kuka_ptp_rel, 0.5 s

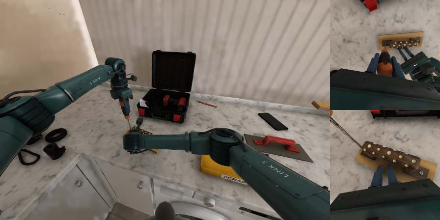R joints 69 -7 -97 70 -151 70 86, 539 135 34, 67 9 -74, 12 -99 -2, 15. L joints 87 24 -75 57 -100 99 -14, 603 195 188, 1 0 -100, -72 -69 0, 33. Torso joints 494. Base. Head 0 35. Camera 115 0 528, 82 0 -58, 0 -100 0

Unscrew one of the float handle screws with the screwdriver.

R: PTP_REL {A1 0.00, A2 -0.03, A3 0.00, A4 -0.05, A5 0.01, A6 -0.01, A7 -0.01}
R: GRIP(14.4)
L: PTP_REL {A1 -0.83, A2 -0.75, A3 2.01, A4 -0.53, A5 -2.06, A6 1.21, A7 63.89}
L: GRIP(0.0)
